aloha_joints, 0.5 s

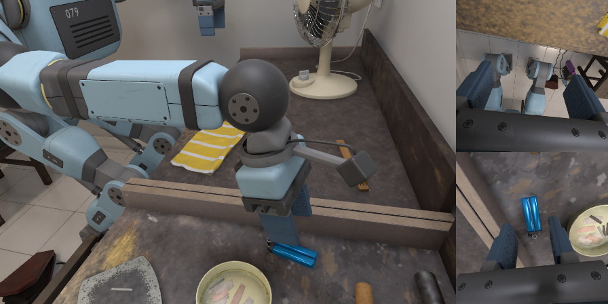R joints 74 38 -61 36 -116 75 10, 826 -593 70, 27 -7 -96, -26 -97 0, 43. L joints 92 12 -84 90 92 -96 78, 563 -32 211, 0 0 -100, 0 -100 0, 94. Torso joints 163. Camera 836 -865 357, -25 80 -55, 96 25 -8
[1.613, 0.210, -1.467, 1.575, 1.613, -1.683, 1.370, 1.00, 1.299, 0.656, -1.066, 0.626, -2.018, 1.313, 0.182, 0.45, 0.163]

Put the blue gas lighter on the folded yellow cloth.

[1.613, 0.210, -1.467, 1.575, 1.613, -1.683, 1.370, 1.00, 1.267, 0.592, -1.069, 0.495, -2.009, 1.222, 0.116, 0.45, 0.163]
